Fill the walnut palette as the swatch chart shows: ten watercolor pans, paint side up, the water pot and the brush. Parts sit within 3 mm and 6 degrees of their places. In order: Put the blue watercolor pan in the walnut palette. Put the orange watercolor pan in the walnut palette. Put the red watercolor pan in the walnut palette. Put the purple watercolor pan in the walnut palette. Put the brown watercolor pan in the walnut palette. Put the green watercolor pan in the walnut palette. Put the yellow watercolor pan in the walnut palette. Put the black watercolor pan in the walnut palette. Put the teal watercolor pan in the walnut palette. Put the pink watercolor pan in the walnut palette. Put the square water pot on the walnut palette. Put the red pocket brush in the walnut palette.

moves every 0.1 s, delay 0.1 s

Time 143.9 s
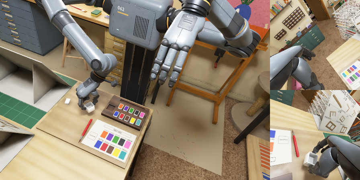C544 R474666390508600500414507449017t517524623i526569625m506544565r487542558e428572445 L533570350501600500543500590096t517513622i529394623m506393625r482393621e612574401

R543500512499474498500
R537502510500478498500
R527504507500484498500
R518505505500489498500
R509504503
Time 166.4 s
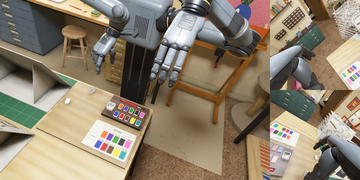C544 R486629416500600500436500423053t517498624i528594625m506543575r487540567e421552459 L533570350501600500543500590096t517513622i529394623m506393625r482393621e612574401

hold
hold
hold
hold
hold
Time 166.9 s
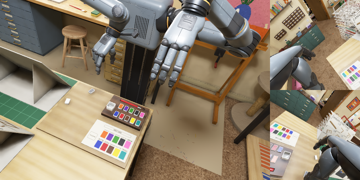C544 R486629416500600500436500423053t517498624i528594625m506543575r487540567e422552459 L533570350501600500543500590096t517513622i529394623m506393625r482393621e612574401

hold
hold
hold
hold
hold
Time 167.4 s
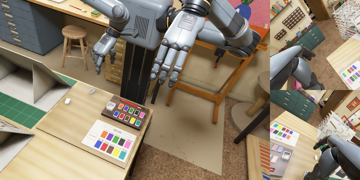C544 R486629416500600500436500423053t517498624i528594625m506543575r487540567e422552459 L533570350501600500543500590096t517513622i529394623m506393625r482393621e612574401

done
